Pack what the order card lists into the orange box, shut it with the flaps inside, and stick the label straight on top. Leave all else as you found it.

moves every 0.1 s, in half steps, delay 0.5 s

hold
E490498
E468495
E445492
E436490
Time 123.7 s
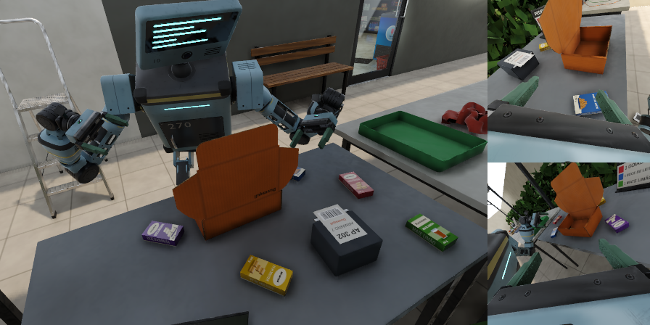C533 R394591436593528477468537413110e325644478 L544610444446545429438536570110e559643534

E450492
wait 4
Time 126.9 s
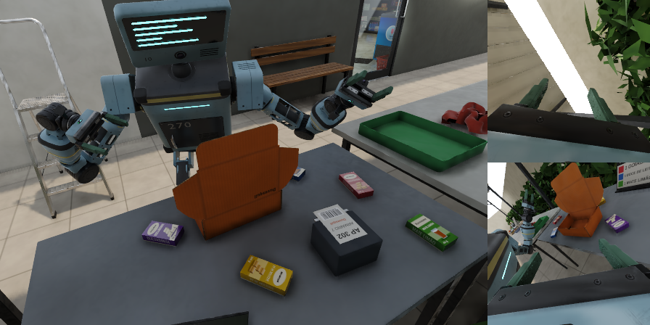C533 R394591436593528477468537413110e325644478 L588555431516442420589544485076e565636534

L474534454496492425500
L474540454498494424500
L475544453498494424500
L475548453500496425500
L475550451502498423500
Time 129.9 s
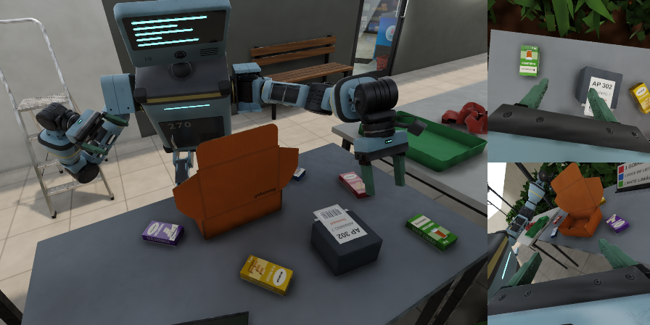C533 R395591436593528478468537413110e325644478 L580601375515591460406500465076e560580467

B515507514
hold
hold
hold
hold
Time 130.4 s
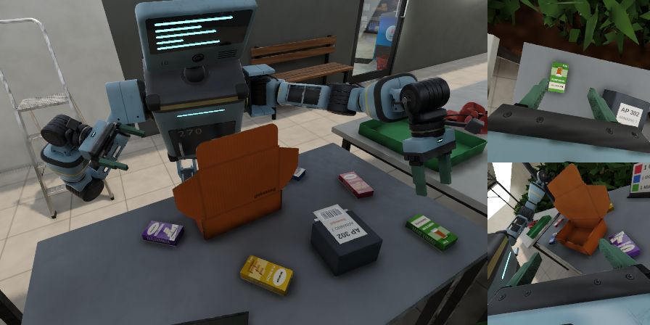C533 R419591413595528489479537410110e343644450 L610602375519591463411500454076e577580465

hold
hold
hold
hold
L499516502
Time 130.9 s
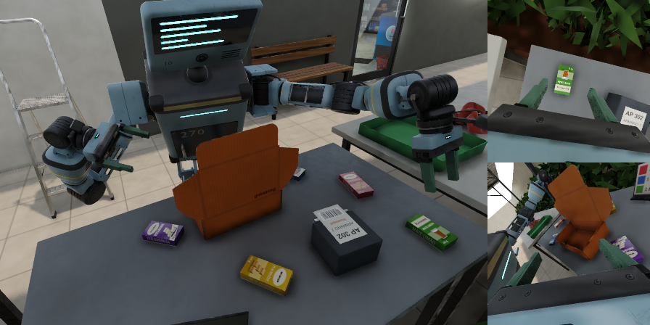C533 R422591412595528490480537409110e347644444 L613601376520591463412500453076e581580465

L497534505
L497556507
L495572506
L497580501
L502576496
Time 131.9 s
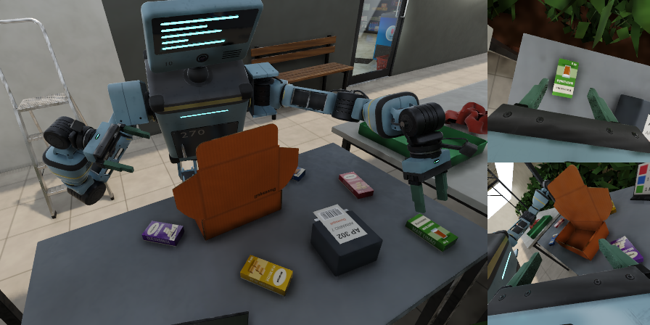C533 R422591412595528490480537409110e347644444 L612619377520591463412500453076e584588470

hold
L507512503500500500497
L514526504500498500500
L514540498500498500497
L510544487
L508540484500500500497
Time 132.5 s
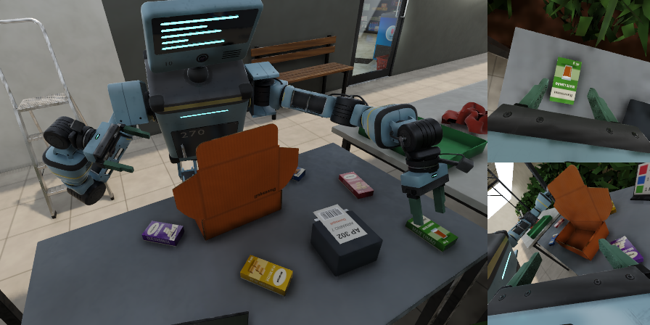C533 R422591412595528490480537409110e347644444 L613626375520591463412500453076e584592469

L506530487
L503516493500500500497
hold
L500500500500500500497
hold
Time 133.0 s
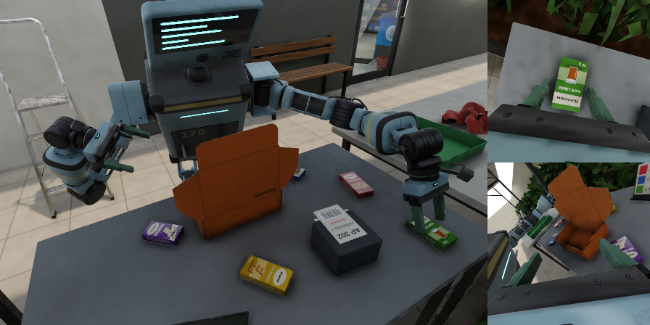C533 R422591412595528490480537409110e347644444 L616634375520591463412500452070e583595468

L500500500500500500497
hold
L500498500500500500497
hold
L500500500500500500497
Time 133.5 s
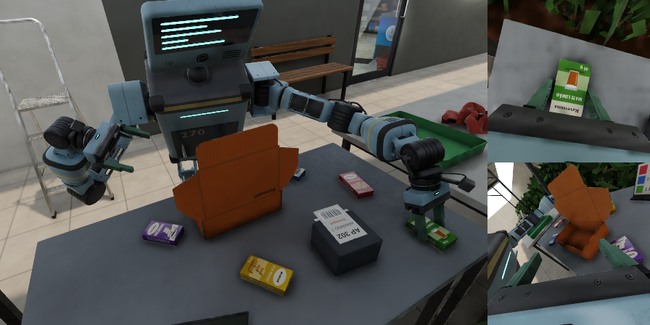C533 R422591412595528490480537409110e347644444 L617638373520591463412500452061e581596466

hold
L500500500500500500497
L497498501500500500497
L494484504500500500497
L487466509
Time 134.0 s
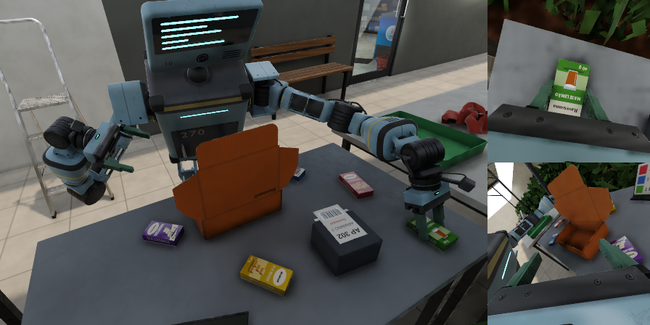C533 R422591412595528490480537409110e347644444 L617638373520591463412500452055e581596466

L467452524500500500497
L446448541
L432450552
L424456555
L420462558500502500500
L419464560
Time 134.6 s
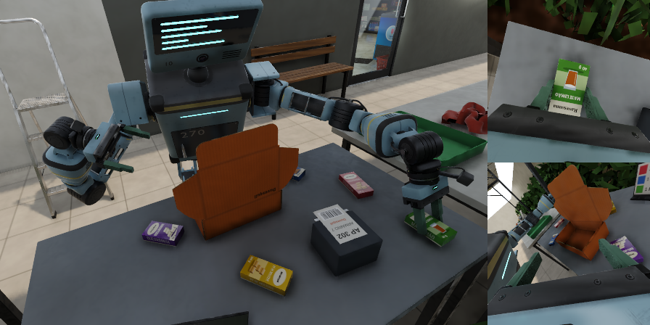C533 R422591412595528490480537409110e347644444 L614633374521591463412500452054e582595467

L419466560
L419466560
L419468561
L420468562e507484519
L420470562e505482513
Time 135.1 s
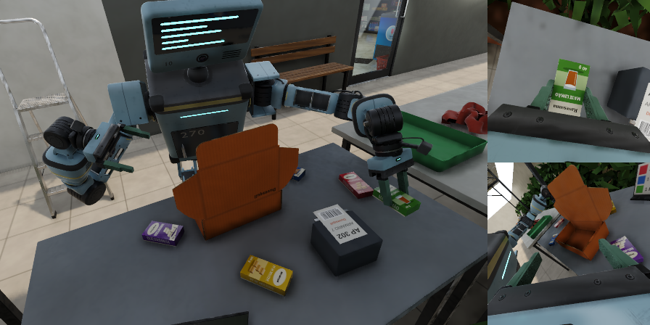C533 R422591412595528490480537409110e347644444 L594621389521590463412501453054e590593482

L420470562
L420470562
L419472561502502501500
L417474561e498476486
L412474556500502500500e496456480
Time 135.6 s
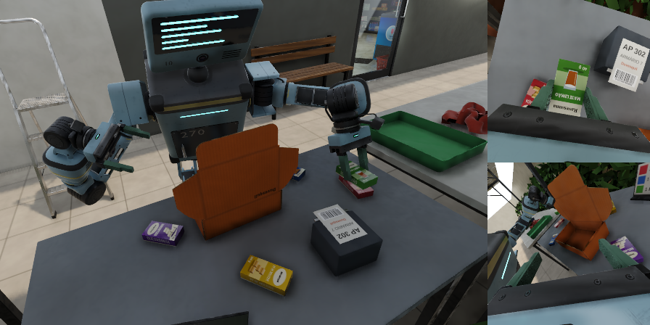C533 R422591412595528490480537409110e347644444 L572612406521590462412500453054e594590490

L408480546e487442465
Re501500498 L403488534e477436450
L398496516e462428434
L394506500501502503500e449428425
L399516480e438440420
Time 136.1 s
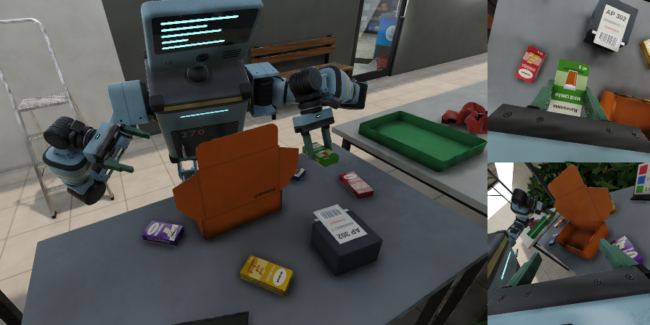C533 R422591412595528490480537409110e347644444 L550604423520590462411500454054e593586489

L407524463e430470413
L412530453e428496412
L416534448e429504421
L420536450
L428538456500502500500
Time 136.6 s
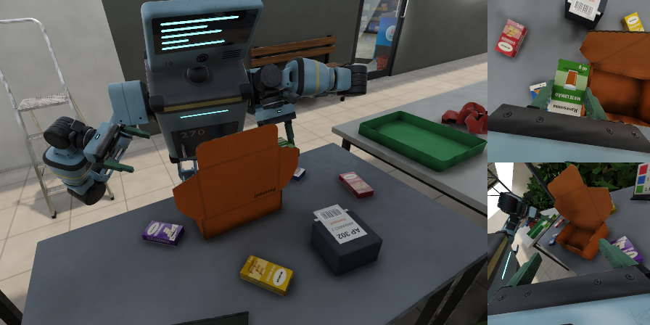C533 R422591412595528490480537409110e347644444 L525603428520590462411500454054e585568474

L451534468
L472526480
L489516490
hold
hold
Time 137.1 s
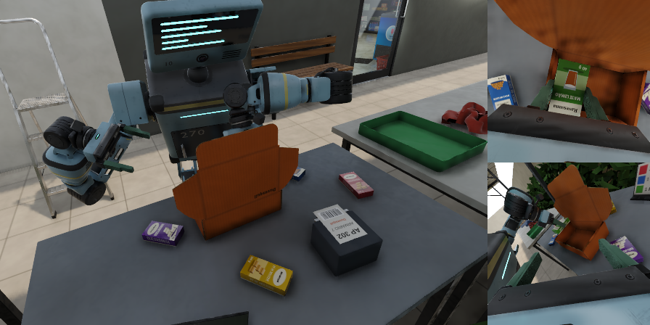C533 R422591412595528490480537409110e347644444 L499612414520591463411500454054e565565451

L499498502499500502500
hold
L500502500
L501514498
L502530496
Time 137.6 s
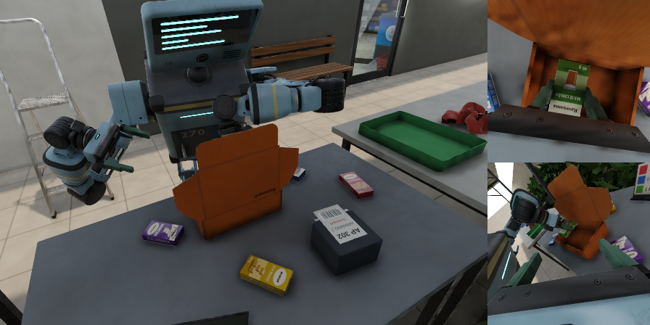C533 R422591412595528490480537409110e347644444 L493617410520591462411501455054e558568445

L503548495
L503562493
L503564495
L501558498e502526496
L499544502
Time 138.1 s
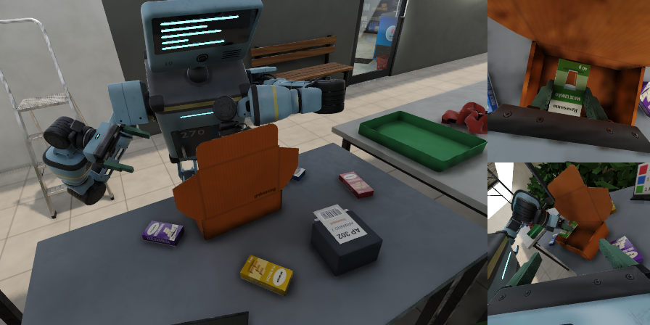C533 R422591412595528490480537409110e347644444 L493619410519591462411500455054e558569445

L499528502
L500512500
hold
L500500500
hold
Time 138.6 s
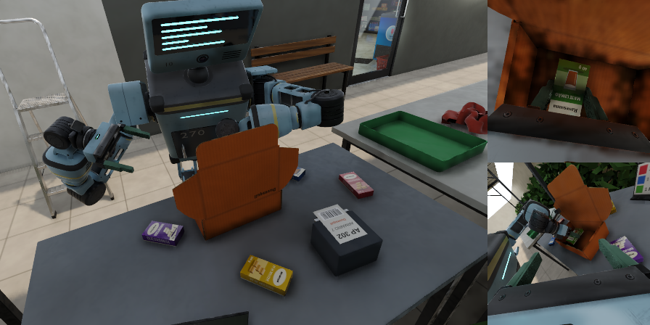C533 R422591412595528490480537409110e347644443 L494635409519591462411500455054e558578444

L500500500500500500522
hold
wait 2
L500496500
L500482500
L500462500
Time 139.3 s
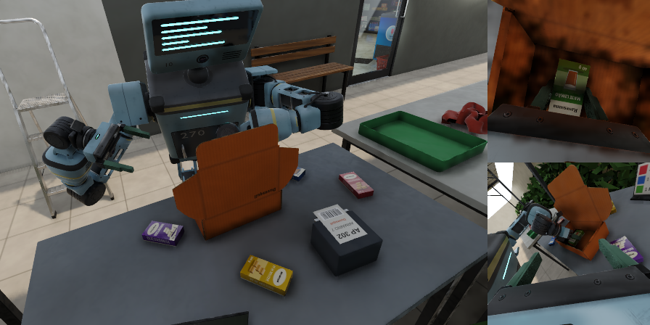C533 R422591412595528490480537409110e347644443 L494638409519591462411500455056e558580444

L501436498
L501416498
L505406504502496501500e501446512
L516410514504492502500e507444519
L544430529505488503500
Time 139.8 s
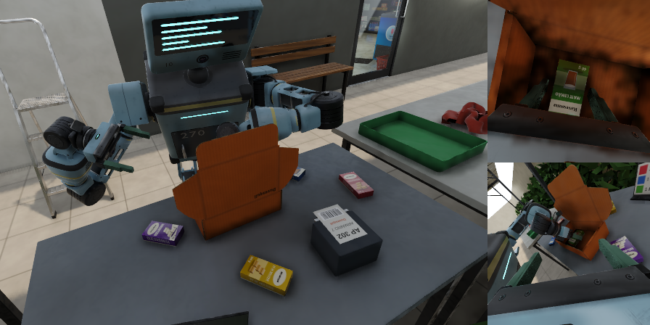C533 R422591412595528490480537409110e347644443 L494636409519591462411500455076e558579444

L571456542505488503500
L584476548504488502500
L580490546504490502500
L561496535504492502500
L538498522503494499500
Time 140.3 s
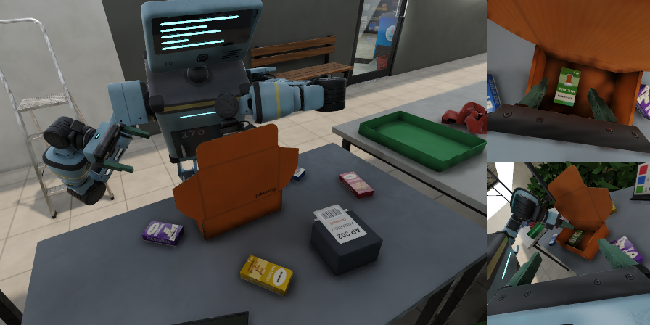C533 R422591412595528490480537409110e347644444 L495614410519591464412500452076e560566447

L517500510
L505500503
hold
hold
B499499501
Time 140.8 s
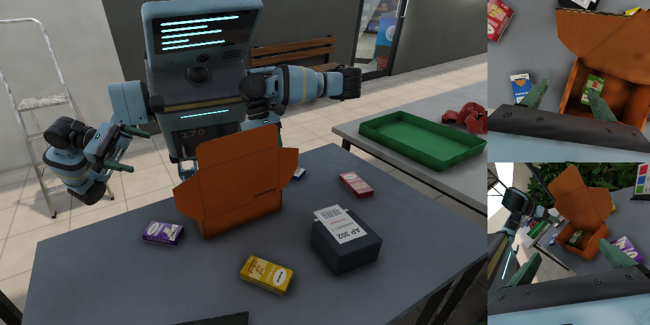C533 R422591412595528490480537409110e347644444 L514607421520593469417499444076e576566462

B493495506
B483488517
B472480528
L496496504500500500500 B463473536
L496498503 B458470541
B457469542
